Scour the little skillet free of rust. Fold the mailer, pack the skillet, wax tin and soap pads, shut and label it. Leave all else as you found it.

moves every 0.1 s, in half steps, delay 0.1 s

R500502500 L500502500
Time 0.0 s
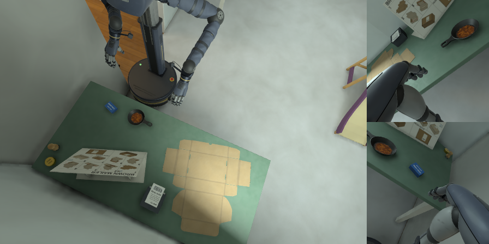C573 R401754434500600500455500410096t515488623i521606624m504606625r487607622l472604602e386737527 L499763376500600500545500590096t515512623i521394624m504394625r487393622l472396602e549694464

B497500502
B488500507
B476500515
B464499522
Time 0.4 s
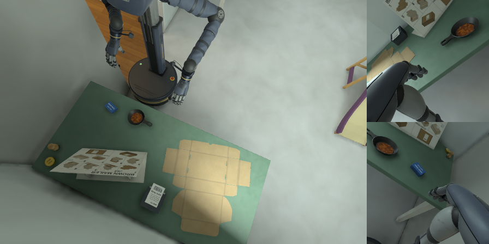C573 R402755436500600501457501410096t515488623i521606624m504606625r487607622l472604602e387737528 L501763379500600501543499590096t515512623i521394624m504394625r487393622l472396602e550694467

B454499528
B446498532
L502500504 B440498535
B437498537
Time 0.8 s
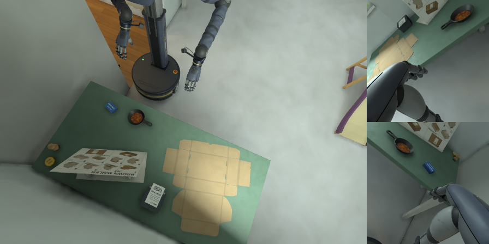C573 R418754453500600500465500406096t515488623i521606624m504606625r487607622l472604602e393737542 L521763406500600500535500594096t515512623i521394624m504394625r487393622l472396602e560694494

B436498537
B436498538
B440498536
B446498532
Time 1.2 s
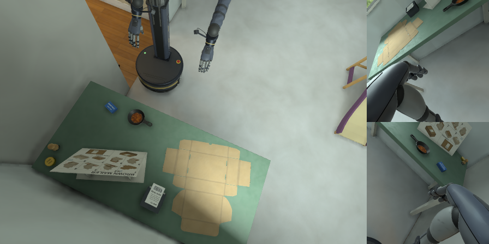C573 R434754478500600500476500403096t515488623i521606624m504606625r487607622l472604602e399737563 L543763443500600500524500597096t515512623i521394624m504394625r487393622l472396602e572694534

B454499527
L496504495 B464499520
B475499514
L495504492 B487500507
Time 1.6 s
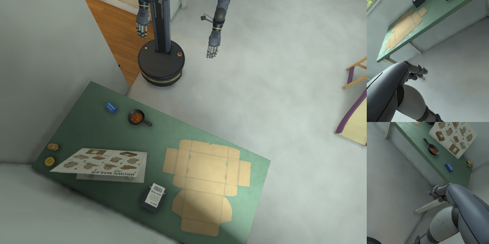C573 R444754496500600500483500401096t515488623i521606624m504606625r487607622l472604602e403737578 L555763469500600500517500599096t515512623i521394624m504394625r487393622l472396602e577694564

B499500502
B509500502
B517500505
B525500508
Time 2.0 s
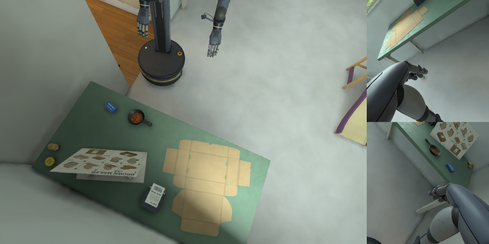C573 R445754495500600500484500401096t515488623i521606624m504606625r487607622l472604602e403737579 L555763468500600500516500599096t515512623i521394624m504394625r487393622l472396602e577694568

B532500510
B539500512
B546500514
B552501516
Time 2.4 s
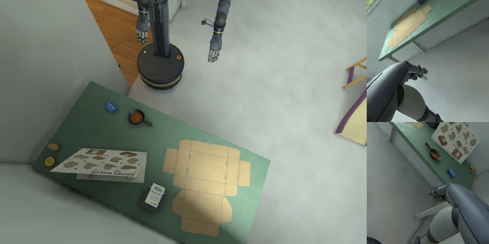C573 R445754480500600500487500401096t515488623i521606624m504606625r487607622l472604602e401737565 L556763457500600500513500599096t515512623i521394624m504394625r487393622l472396602e575694557

B557501517
B561501517
B565501517
B568501519
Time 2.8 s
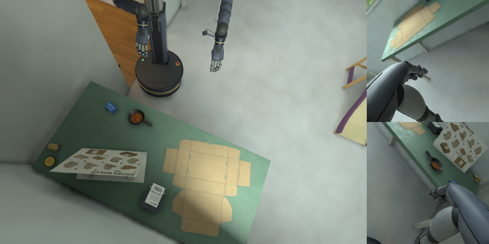C573 R446754454500600500492500400096t515488623i521606624m504606625r487607622l472604602e398737538 L558763437500600500508500600096t515512623i521394624m504394625r487393622l472396602e572694539

B570501519
L501504498 B571501520
L502502501 B571501520
B570501520
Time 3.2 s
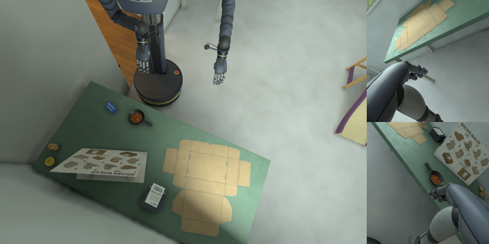C573 R449754423500600500498500400096t515488623i521606624m504606625r487607622l472604602e396737505 L562763412500600500502500600096t515512623i521394624m504394625r487393622l472396602e570694516

B567501519
L500502500 B564501518
B561501517
B557501516
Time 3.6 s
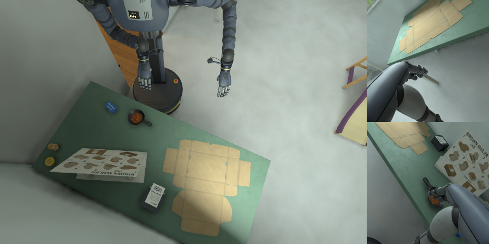C573 R453754394500600500504500400096t515488623i521606624m504606625r487607622l472604602e396737472 L567763390500600500496500600096t515512623i521394624m504394625r487393622l472396602e569694494

B551501514
L499502502 B545501512
B539501510
B531501507
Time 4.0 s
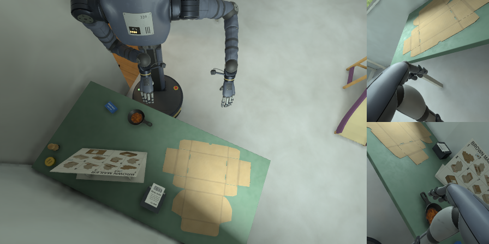C573 R458754372500600500508500400096t515488623i521606624m504606625r487607622l472604602e397737447 L572763373500600500492500600096t515512623i521394624m504394625r487393622l472396602e570694476

B523500505
B516500503
hold
hold
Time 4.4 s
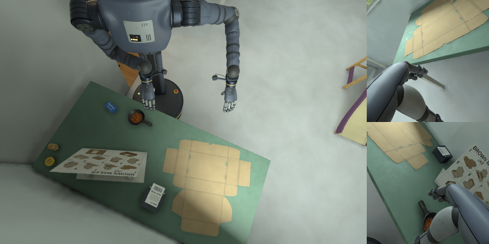C573 R460754363500600500510500400096t515488623i521606624m504606625r487607622l472604602e398737435 L574763366500600500490500600096t515512623i521394624m504394625r487393622l472396602e570694468

hold
hold
hold
hold
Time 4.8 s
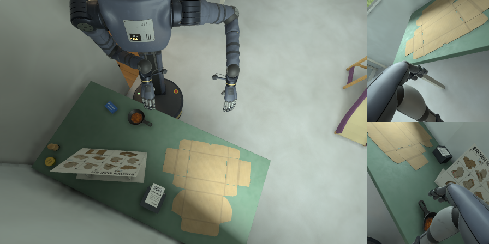C573 R460754364500600500510500400096t515488623i521606624m504606625r487607622l472604602e398737435 L574763367500600500490500600096t515512623i521394624m504394625r487393622l472396602e570694468

hold
R496506495500498504500
R486514484498492511500
R473524467497488517500
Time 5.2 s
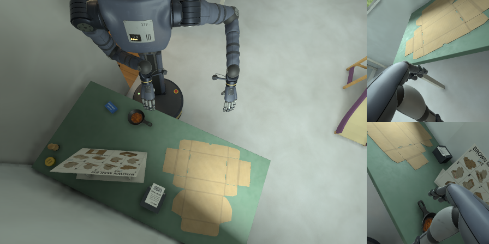C573 R459755363498600500511500401096t515488623i521606624m504606625r487607622l472604602e398737434 L574763367500600500490500600096t515512623i521394624m504394625r487393622l472396602e570694468

R456534446496482526500e477506462
R435542427495478535500e470506450
R411546404495476542500e460504432
R385542381497476550500e450500417
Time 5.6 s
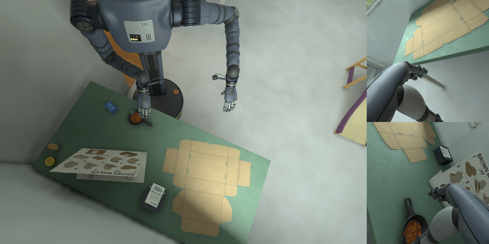C573 R447762350476597495525501403096t515488623i521606624m504606625r487607622l472604602e393738426 L574763367500600500490500600096t515512623i521394624m504394625r487393622l472396602e570694468

R354532360499478554500e443492406
R323514342504484554500e435482400
R298498344509496543500e434474405
R295492375511514521500e440472427
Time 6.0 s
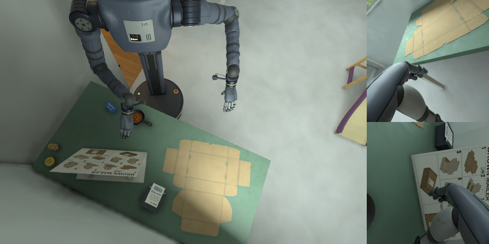C573 R412766318441580491535515408096t515488623i521606624m504606625r487607622l472604602e381737406 L574763367500600500490500600096t515512623i521394624m504394625r487393622l472396602e570694468

R303492412508530498500e446474450
R310488438507538485500e451472462
R315480453501540479500e453470466
R321470462497540475500e452470470
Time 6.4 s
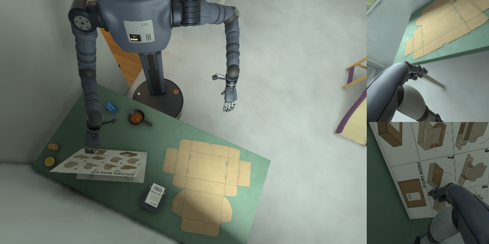C573 R369764299443582510514522404096t515488623i521606624m504606625r487607622l472604602e369731393 L574763367500600500490500600096t515512623i521394624m504394625r487393622l472396602e570694468

R329462471494538472500e454468471
R343456480489536472500e457468475
R358452489484534469500e459468479
R374450494481530469500e464470482
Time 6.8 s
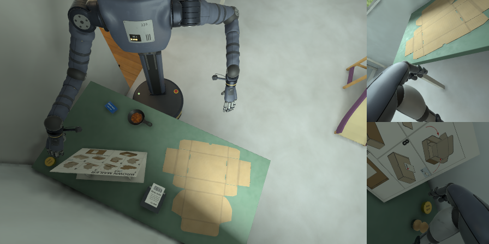C573 R334755294467592518491516402096t515488623i521606624m504606625r487607622l472604602e359724387 L574763367500600500490500600096t515512623i521394624m504394625r487393622l472396602e570694468

R390450499480526471500e466470486
R407454501480522476500e471474489
R424460505480518478500e476478492
R440466505483516482500
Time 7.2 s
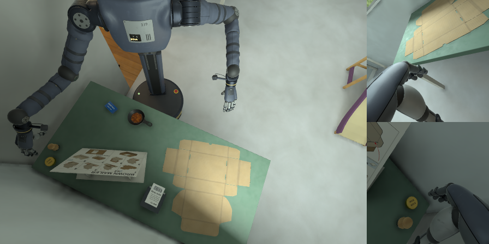C573 R312745293490599508475505403096t515488623i521606624m504606625r487607622l472604602e352717383 L574763367500600500490500600096t515512623i521394624m504394625r487393622l472396602e570694468

R456474503487512487500
R470482503491508492500
R486492500
hold
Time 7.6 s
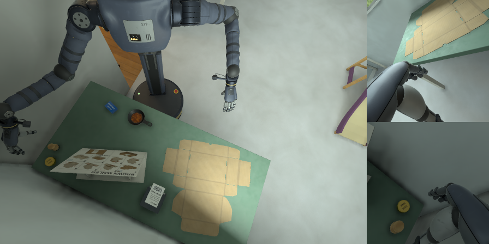C573 R304739293500600500468500405096t515488623i521606624m504606625r487607622l472604602e349714382 L574763367500600500490500600096t515512623i521394624m504394625r487393622l472396602e570694468

R500502500500500500500
hold
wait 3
R500506500
hold
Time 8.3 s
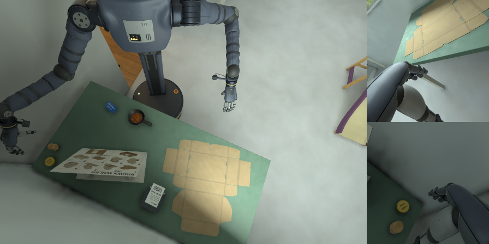C573 R304739293500600500468500405096t515488623i521606624m504606625r487607622l472604602e348714382 L574763367500600500490500600096t515512623i521394624m504394625r487393622l472396602e570694468

hold
hold
R500504500 L500504500
R500514500e499512497 L500516500e502512501
R502530501e499530497 L500532500e502528501
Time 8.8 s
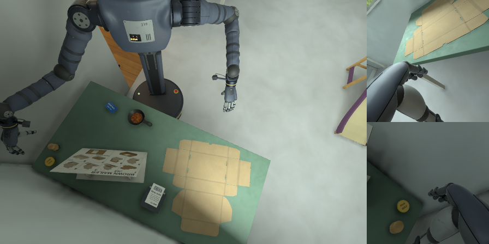C573 R304740293500600500468500405096t515488623i521606624m504606625r487607622l472604602e349714382 L574763367500600500490500600096t515512623i521394624m504394625r487393622l472396602e570694468

R503546499e501540498 L500544500e502540501
R501554498e501542498 L500552500e500544500
R500552500e500542500 L500552500e500544500
R499546502e498540499 L500546500e500540500
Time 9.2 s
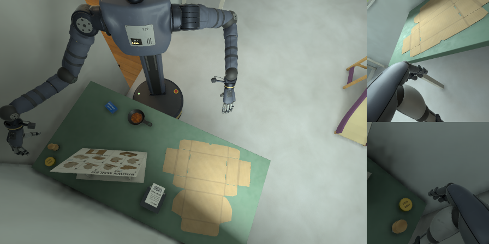C573 R304749293500600500468500405096t515488623i521606624m504606625r487607622l472604602e349722382 L574772367500600500490500600096t515512623i521394624m504394625r487393622l472396602e570702467

R499540502e498538499 L500542500e502538501
R500540500e498538499 L500542500e502538501
R500542500e498538499 L500542500e502538501
R500534500e498536496 L500534500e502534504
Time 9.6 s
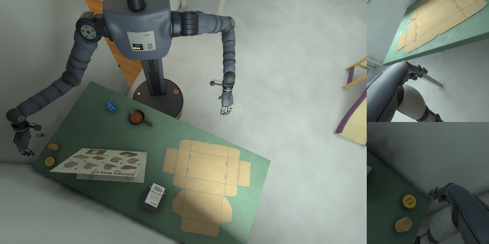C573 R304758293500600500468500405096t515488623i521606624m504606625r487607622l472604602e349731382 L574781367500600500490500600096t515512623i521394624m504394625r487393622l472396602e570711467

R500518500e496524495 L500518500e502522504
hold
L500502500
hold
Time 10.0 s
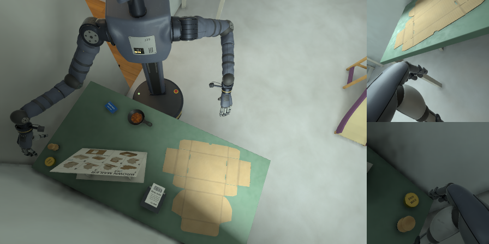C573 R304762293500600500468500405096t515488623i521606624m504606625r487607622l472604602e349737382 L573785367500600500490500600096t515512623i521394624m504394625r487393622l472396602e570717468

hold
hold
hold
Ri501500500r500487501l500497502
Ri502500500m501500500r500460494l502476507
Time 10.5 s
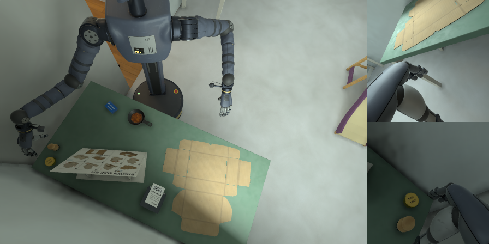C573 R304762293500600500468500405096t515488623i521606624m504606625r487607622l472604602e349737382 L574785367500600500490500600096t515512623i521394624m504394625r487393622l472396602e570717468

Rm502500500r502439468l506444494
Ri502500500m502500500r503449451l507439465
Rr502475452l504461454
Rr501495473l502490464
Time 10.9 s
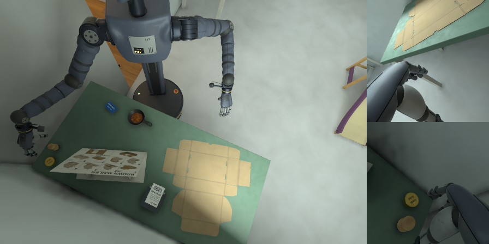C573 R304762293500600500467500405096t515488623i523605624m506606625r489545593l477549597e349737382 L574785367500600500490500600096t515512623i521394624m504394625r487393622l472396602e570717468

Rl500500488
Rt500501501i500497501m500498500l501501495
R500496500t500510501i500487501m500490500
R498488499t500511501i500486501m500488500
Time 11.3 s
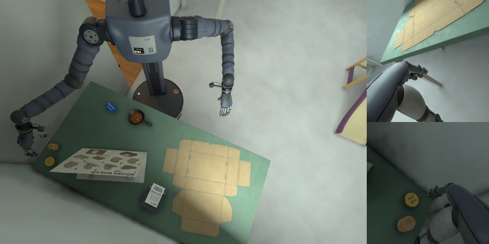C573 R304762293500600500468500405096t515488623i524605625m506606625r490540566l478538562e349737382 L574785367500600500490500600096t515512623i521394624m504394625r487393622l472396602e570717468

R498512499t500515501i500488500m500488500
R500554500t500512500i500492499m500488500l500500499
R502558501t500506500i500496500m500495500
R500528500t500504500i500497500m500495500
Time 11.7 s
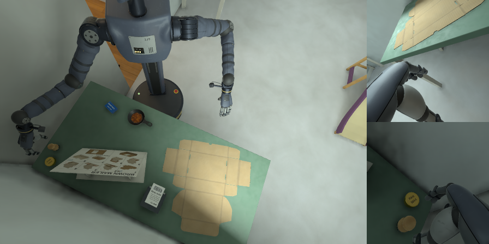C573 R304766293500600500468500405071t515504624i524589625m506591625r490540566l479539560e349738382 L574785367500600500490500600096t515512623i521394624m504394625r487393622l472396602e570717468

R498504499500500500500t500504500i500498500m500499500
Rt500501500i500499500
R500502500t500504500i500498500m500498500
R498524503t500504500i500495500m500495500
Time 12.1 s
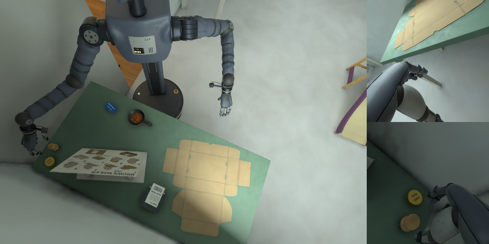C573 R304769293500600500468500405063t515508624i524585625m506587625r490540566l479539560e350738383 L574785367500600500490500600096t515512623i521394624m504394625r487393622l472396602e570717468

R499552506t500512500i500488500m500488500
R500564507t500511500i500488500m500488500
R500562504t500511500i500488500m500488500
R499556502t500509500i500488500m500488500
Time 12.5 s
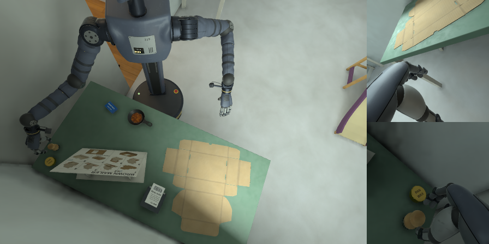C573 R304777294500600500468500405043t515518624i524575625m506577625r490540566l479539560e351740384 L574785367500600500490500600096t515512623i521394624m504394625r487393622l472396602e570717468

R500550500t500509500i500493500m500489500
R502534501t500498500i500500499m500494500
R500514500t500503499i499496499m500498499
Rt501518494i499488497m500492496r500500498l500501498
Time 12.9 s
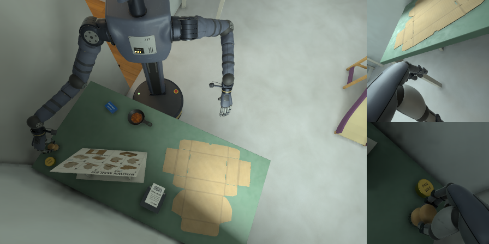C573 R304787295500600500468500405024t515526625i524566625m506564626r490540566l479539560e353741384 L574785367500600500490500600096t515512623i521394624m504394625r487393622l472396602e570717468

R500502500t503533488i498480495m500485493r500500497l501500497
Rt504536484i497480493m499483492r500500497l501500497
Rt504533486m499485493r500500497l501501497
Rt505531487i496482493m499486494r500500497l501501498
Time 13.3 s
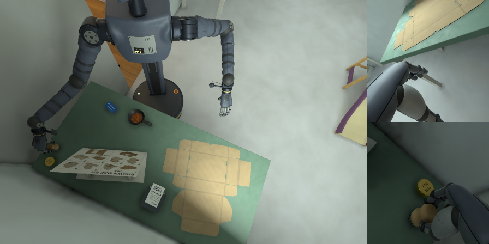C573 R304787295500600500468500405017t515530623i524563625m506561624r490540563l479539557e353741384 L574785367500600500490500600096t515512623i521394624m504394625r487393622l472396602e570717468

Rt504526491i498485495m501490496r500500497l500500498
Rt503518495i499489497m501494498r500500497l500500498
Rt502514496i499490497m501496498l500500498
Rt502513496i498490497m500496498r500501497l500501498
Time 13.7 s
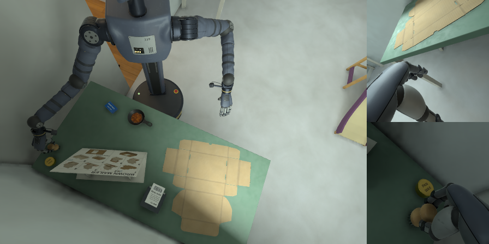C573 R304787295500600500468500405017t515530623i524564625m506561624r490540560l479540554e353741384 L574785367500600500490500600096t515512623i521394624m504394625r487393622l472396602e570717468

Rt501513497m500496499l500501498
Rt501508498i498492498m500498500
Rr500501499l500501499
Rm500499500l500501499 Li501500500r500513502l500503502
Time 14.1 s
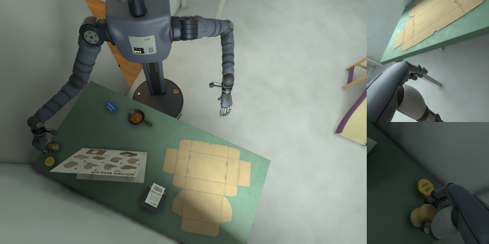C573 R304787295500600500468500405018t515528624i524563625m506561624r490541557l478541552e353741384 L574785367500600500490500600096t515512623i521394624m504394625r487393622l472396602e570717468

Rr500501499 Li502500500m501500500r501546492l502524507
Lm502500500r502561468l506556494
Li502500500r502550450l507561465
Rr499501499 Lr501521456l504539454
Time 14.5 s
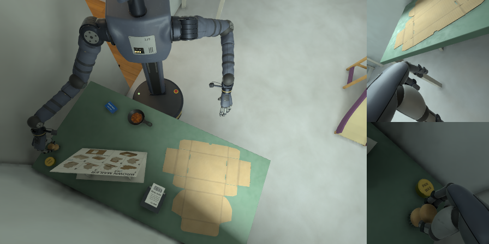C573 R304787295500600500468500405019t515528624i524563626m506561624r490542556l478542551e353741384 L574785367500600500490500600096t515512623i523395624m505394625r488438613l474423609e570717468

Lr501505475l502510464
Ll500500488
Rt501510498r500501500 L498502499t500499501i500503501m500502500r501500496l501499495
R500484500t501513497i499490497m500497499 L469496493501504503500t500490501i500513501m500510500
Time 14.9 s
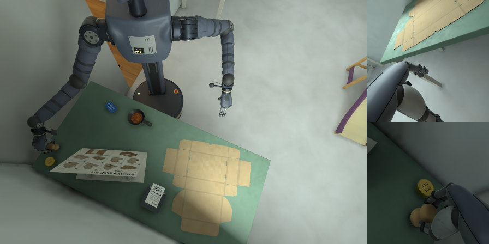C573 R304787295500600500468500405019t515528624i524563626m506561624r490542556l478542551e353741384 L574785367500600500490500600096t515512623i524395624m506394625r490460568l478462562e570717468

R500456500t502516496m500496499 L426488482501510506500t500489501i500514501m500512500
R498428499t502512497i499491497m500497499 L402484476502514508500t500485501i500512500m500512500
R502412501500498500500t502509497i498492497m500498499 L395482475501514510500t500487500i500510499m500512500l500500499
R518418509500492500500t502510497i498491497 L397484476503514511500t500487500i500511500m500512500
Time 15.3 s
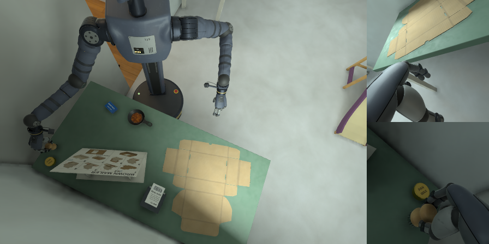C573 R304778295500600500468500405018t515529624i524563626m506561624r490543556l478542551e351740385 L560783363496600501497499600078t515501624i524409626m506406625r490460566l479461560e570719465

R542442516500484500500t502511497 L397484476503514511500t500489500i500510500m500512500
R564468526501474498500t502516496i498489497m500496499 L397482476501516510500t500495500i500505500m500505500
R580486534501466498500t502519494i498487496m500494498e514526535 L397482476501516510500t500497500i500503500m500505500
R589498539501464498500 L395484475503514511500t500498500i500502500m500502500
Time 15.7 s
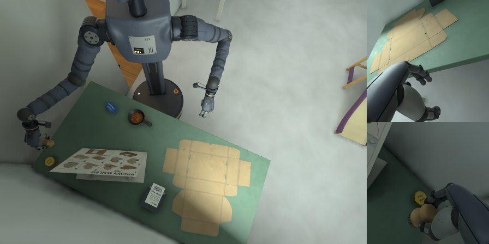C573 R312765298499600500479500402018t515529624i524563625m506561624r490543556l478542551e350741389 L537779358489599503508498600052t515487624i524421625m506419625r490460566l479461560e569726457

R592500538501464498500i498486495m500493497 L395484475504514509500t500501500i500501500m500501500
R593500537501462498500t502517495i498486496m500494498 L397482476501514510500t500496500i500502500m500502500r500500499
R592500538501462498500 L398482474501514510500t500499500i500499500m501501500
R592500538501464498500t502515496i498487496m500495498 L397484476501514510500
